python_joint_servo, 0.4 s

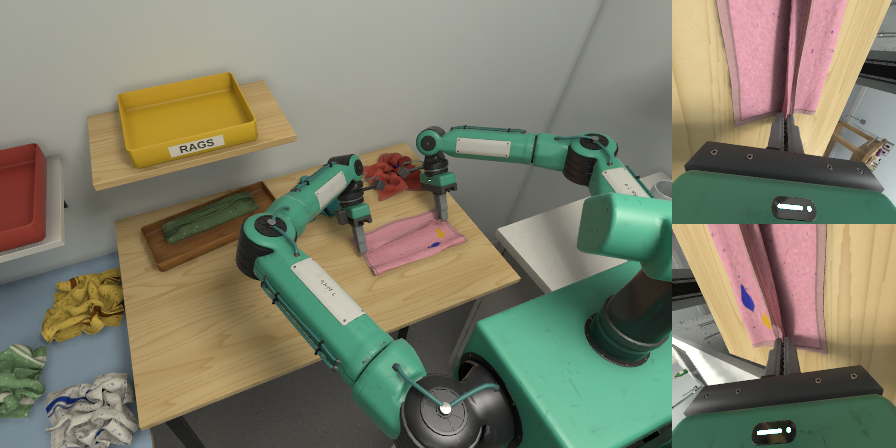R joints 88 23 -100 69 117 -103 -44, 602 -141 26, -57 1 -82, 82 0 -57, 3. L joints 94 21 -109 73 125 -97 -42, 581 116 27, -57 -1 -82, -82 0 57, 3. Torso joints 621. Base. Camera -59 458 921, 62 -26 -74, -38 -92 1
right.servo_j([1.543, 0.403, -1.744, 1.203, 2.045, -1.804, -0.762])
right.gripper.move(0.003)
left.servo_j([1.633, 0.375, -1.896, 1.277, 2.176, -1.693, -0.726])
left.gripper.move(0.003)
torso.move(0.621)
base.move(0.000, 0.000, 0.000)

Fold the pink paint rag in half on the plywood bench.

right.servo_j([1.537, 0.395, -1.749, 1.186, 2.037, -1.813, -0.775])
left.servo_j([1.626, 0.368, -1.901, 1.259, 2.172, -1.703, -0.730])
